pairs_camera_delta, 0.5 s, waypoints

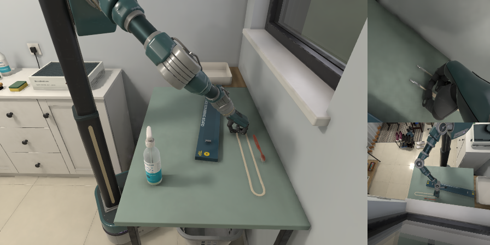R 247 52 1027, -1 81 59, 100 4 -4, 0, tips 17 40 107, 19 51 108, 6 44 71, -10 40 63, -21 40 57. Base. Camera 638, -1 -81 -58

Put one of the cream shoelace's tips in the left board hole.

position x=+0 y=-40 z=-23 rotation rx=-0.3 ry=+2.4 rz=-3.3 grip=+1 thumb thumb_x=+0 thumb_y=+5 thumb_z=-3 index index_x=+1 index_y=-4 index_z=-3 middle middle_x=+0 middle_y=+0 middle_z=-5 ring ring_x=+0 ring_y=+0 ring_z=-4 little little_x=+0 little_y=+1 little_z=-4 | base forward=+0 left=+0 turn_left=+0.0
